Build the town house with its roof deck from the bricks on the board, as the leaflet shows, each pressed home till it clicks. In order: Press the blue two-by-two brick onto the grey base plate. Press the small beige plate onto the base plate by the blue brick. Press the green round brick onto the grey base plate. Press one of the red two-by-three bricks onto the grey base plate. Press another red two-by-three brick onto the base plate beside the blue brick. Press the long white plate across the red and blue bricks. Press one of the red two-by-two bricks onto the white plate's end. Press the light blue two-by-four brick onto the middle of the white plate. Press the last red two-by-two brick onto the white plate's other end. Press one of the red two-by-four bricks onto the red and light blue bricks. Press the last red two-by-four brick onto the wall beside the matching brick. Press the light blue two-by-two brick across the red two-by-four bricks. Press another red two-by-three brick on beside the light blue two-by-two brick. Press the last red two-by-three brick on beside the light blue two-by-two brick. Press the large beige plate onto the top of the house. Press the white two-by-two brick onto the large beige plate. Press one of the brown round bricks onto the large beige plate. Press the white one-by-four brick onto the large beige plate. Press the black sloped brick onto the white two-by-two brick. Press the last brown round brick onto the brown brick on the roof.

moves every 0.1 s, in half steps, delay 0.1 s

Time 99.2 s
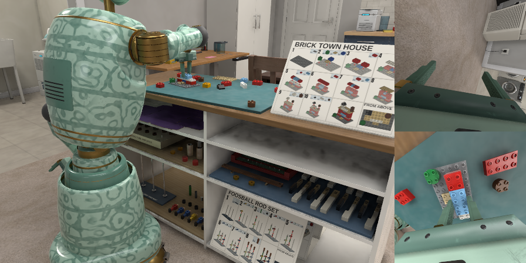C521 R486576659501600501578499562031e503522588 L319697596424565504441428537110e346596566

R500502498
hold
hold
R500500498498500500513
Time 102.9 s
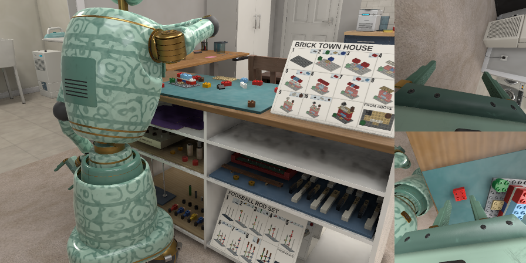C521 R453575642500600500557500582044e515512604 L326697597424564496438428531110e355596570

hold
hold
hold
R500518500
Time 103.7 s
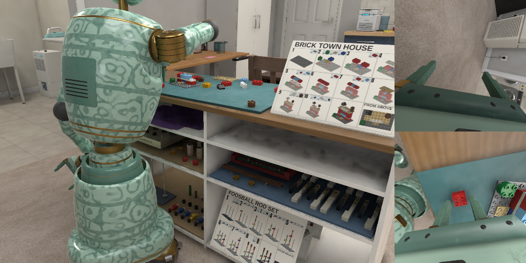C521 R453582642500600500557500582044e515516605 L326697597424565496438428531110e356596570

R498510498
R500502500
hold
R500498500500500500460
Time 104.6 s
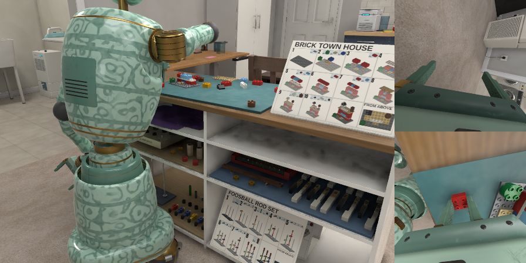C521 R453584642500600500557500582031e515518605 L326697597424565496438428531110e356596570

R510474500
R530458504500504500500
R552450508500508500500
R574452510500514500500
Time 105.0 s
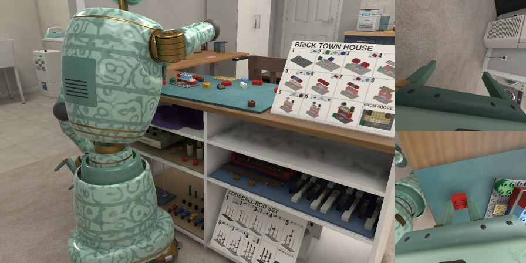C521 R455581642500600500557500582031e517515603 L326697597424565496438428531110e356596570

R590456512500518500500
R598462514500522500500
R602470514498526498500
R596482512498524498500
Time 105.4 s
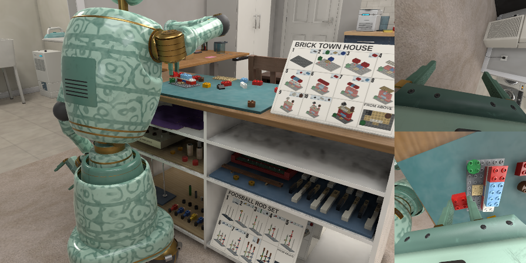C521 R471571645499600500566500576031e527510595 L326697597424565496438428531110e356596570

R586492512500520498500
R566498510500514498500
R542504506500508500500
R518504502
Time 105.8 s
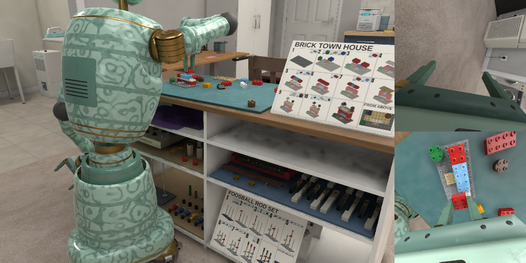C521 R492568648500600500578501563031e534509589 L326697597424565496438428531110e356596570

hold
hold
hold
hold
hold
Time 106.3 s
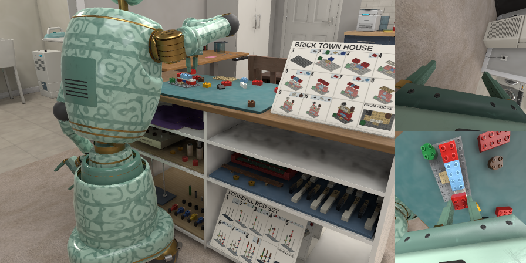C521 R494568649500600500578501562031e534510588 L326697597424565496438428531110e356596570

R498498498
hold
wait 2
R500514502502500498500
R500530506
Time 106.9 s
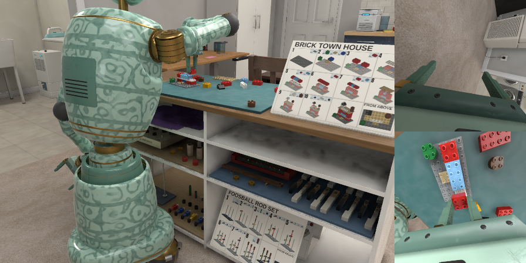C521 R494568648500600500578501562031e534510588 L326697597424565496438428531110e356596570

R498532504502500498500
R498522502
R498516500
R498512500
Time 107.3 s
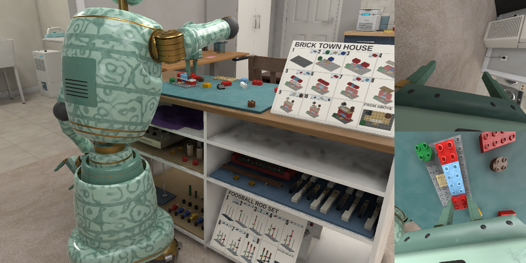C521 R494574649501600501578499562031e534513589 L326697597424565496438428531110e356596570

R498508498
R498502496
R496502500
R498502504
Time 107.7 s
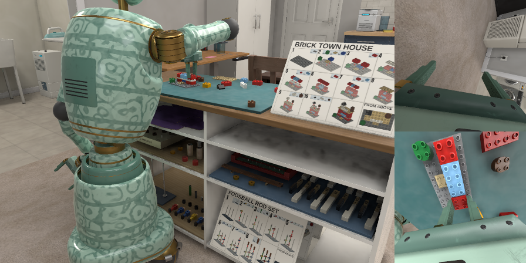C521 R494576649501600501578498562031e535514589 L326697597424565496438428531110e356596570

R502502502
R504506500
R504518498
R500530498
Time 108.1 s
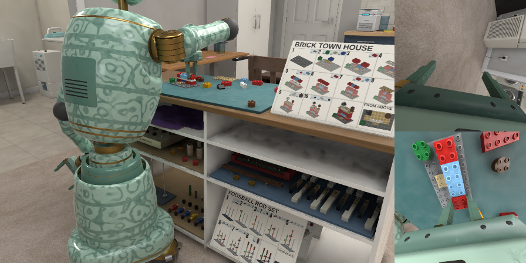C521 R494576650501600501578499562031e534514589 L326697597424565496438428531110e356596570

R500530498
R500526498
R500516498
R500506498
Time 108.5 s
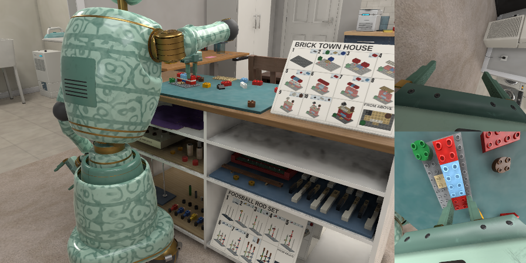C521 R494576650501600501578498562031e534515590 L326697597424565496438428531110e356596570

R500502498
hold
hold
R500502498500500500513
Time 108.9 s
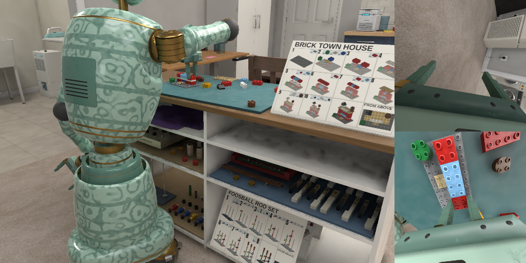C521 R494576650501600501578498562031e535515589 L326697597424565496438428531110e356596570

hold
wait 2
R500496500
R500484500
R504470498
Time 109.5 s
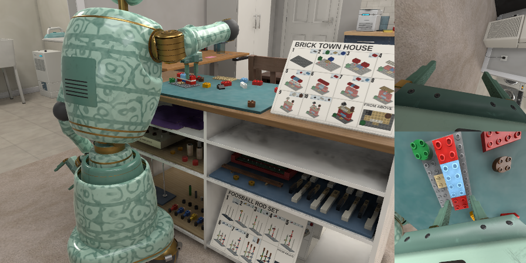C521 R494577649501600501578499562044e535515589 L326697597424565496438428531110e356596570

R520462492500498500500
R540460484500496500500
R564470472498492500500
R586480464500488500500
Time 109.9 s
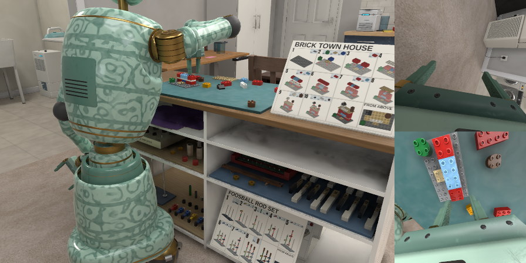C521 R498570648501600501577498563044e537511586 L326697597424565496438428531110e356596570

R600488458500484502500
R604490456498480500500
R606492456498474500500
R604496458500468500500
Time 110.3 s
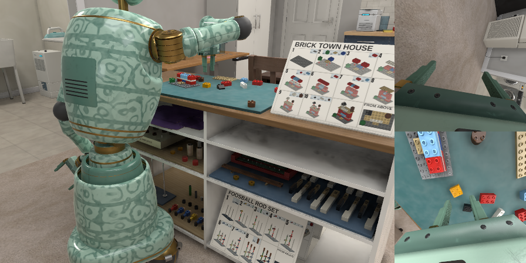C521 R519566640500600501570499572044e546513572 L326697597424565496438428531110e356596570

R604500456500464500500
R604500456498462500500
R606502456498462498500
R606506458500462498500
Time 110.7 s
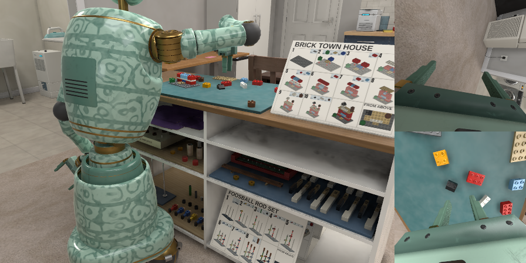C521 R541566631499600501549499587044e552518559 L326697597424565496438428531110e356596570

R606510456500460500500
R604512458498460500500
R602514458500464498500
R604516458500466498500
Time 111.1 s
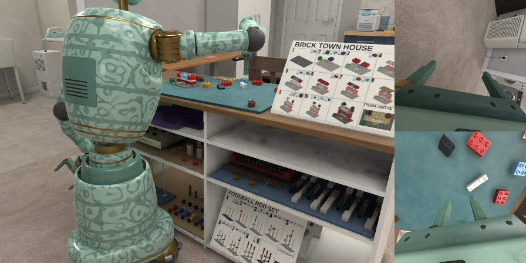C521 R564568623499600501522500597044e555523551 L326697597424565496438428531110e356596570

R606518458500470498500
R604520460500474498500
R600522460500478498500
R592522464500484498500
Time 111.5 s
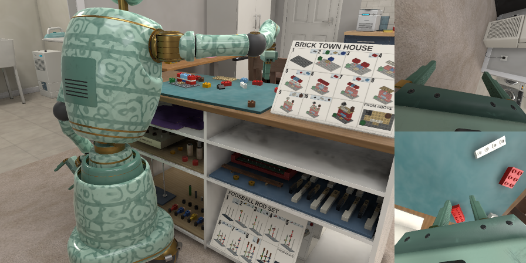C521 R586572614499600500500500600044e555527549 L326697597424565496438428531110e356596570

R568518474500490498500
R542512486500494498500
R520504494
hold
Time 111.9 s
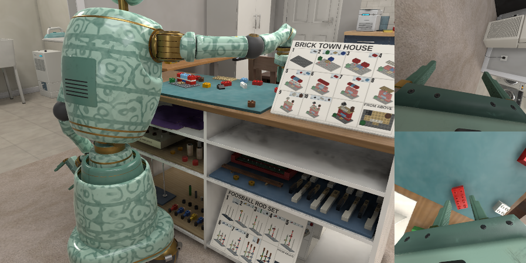C521 R601576608499600500491500600044e554529554 L326697597424565496438428531110e356596570

hold
R500500500500500498500
R500500500
R500508500
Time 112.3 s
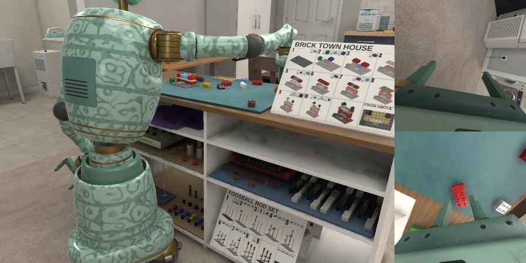C521 R602576608500600500491500600044e554529554 L326697597424565496438428531110e356596570

R502522502500498500500
R502534502
R500536500
R500528498
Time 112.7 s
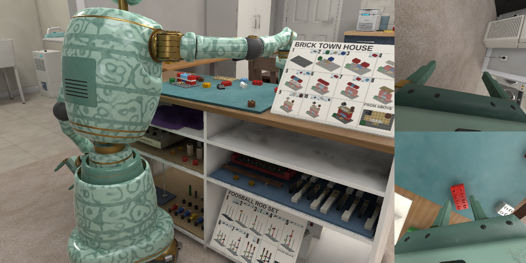C521 R603579608500600500490500599044e554531555 L326697597424565496438428531110e356596570

R500514500
hold
hold
R500498498500500500460
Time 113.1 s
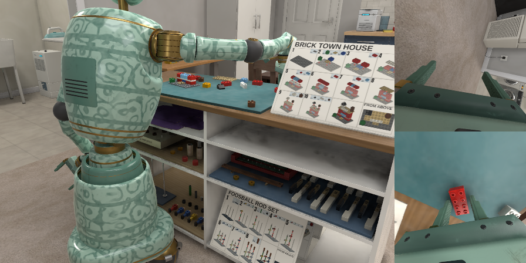C521 R603585609500600500490500599044e554533555 L326697597424565496438428531110e356596570

R500500498500500500460
R498500500500500500470
hold
R498496500
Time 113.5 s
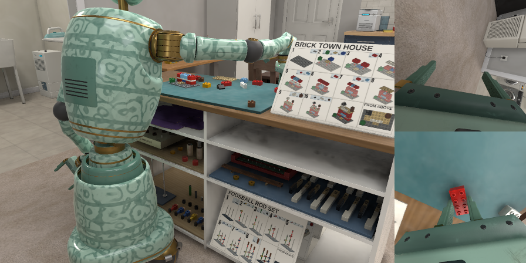C521 R603585608500600500490500599031e554533555 L326697597424565496438428531110e356596570

R494484502
R486472506
R464466518500502500500
R438466530500506500500e504482480
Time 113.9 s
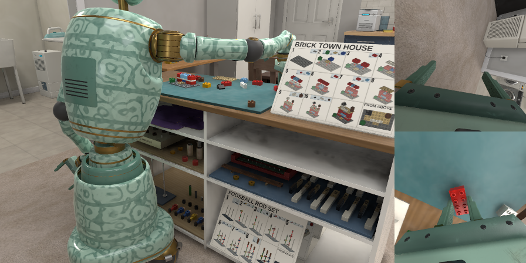C521 R601582609500600500490500599031e554532554 L326697597424565496438428531110e356596570

R418468540500508500500
R404470544500512502500
R396472550500516502500
R398474550500520502500
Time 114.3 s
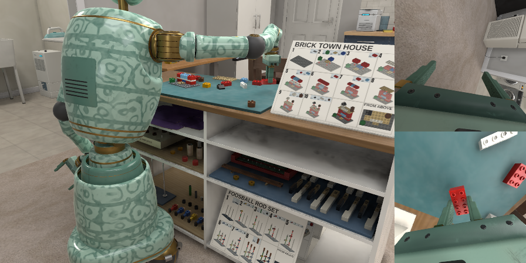C521 R585575617501600500496500600031e555528551 L326697597424565496438428531110e356596570

R396476550500522502500
R396478550500526502500
R396480550500530502500
R396482552500534500500
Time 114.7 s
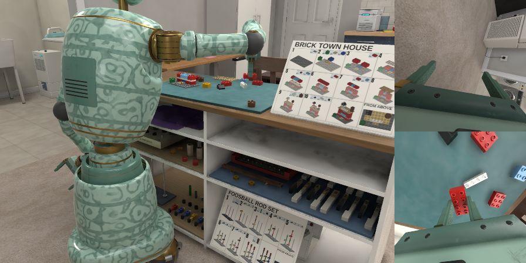C521 R564570627501600500512500599031e554525555 L326697597424565496438428531110e356596570

R396484552500538500500
R394486552500540500500
R396488550500540502500e474466558
R396488550500538502500
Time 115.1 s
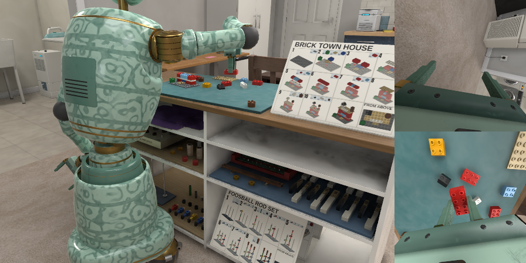C521 R542567637501600500538500592031e550520566 L326697597424565496438428531110e356596570

R398490550502536500500
R398494550502532500500
R398496550500530500500
R398496550500526500500
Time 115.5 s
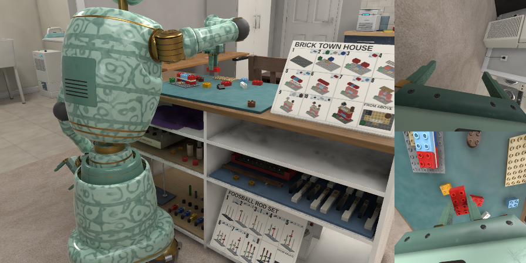C521 R522565646501600500559500581031e543513579 L326697597424565496438428531110e356596570

R396500552502522500500
R398502550502520500500
R400502548502516500500
R408504546502512500500
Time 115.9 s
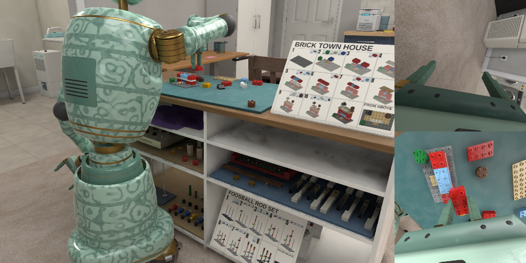C521 R500565657501600500573500569031e530510593 L326697597424565496438428531110e356596570

R432504534502508500500
R456502522
R482500510
hold
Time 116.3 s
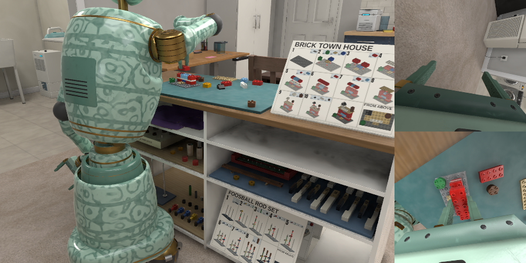C521 R482566665501600500578500562031e518510602 L326697597424565496438428531110e356596570

R500500500
hold
R500500498
R500510498502500500500
R500522498
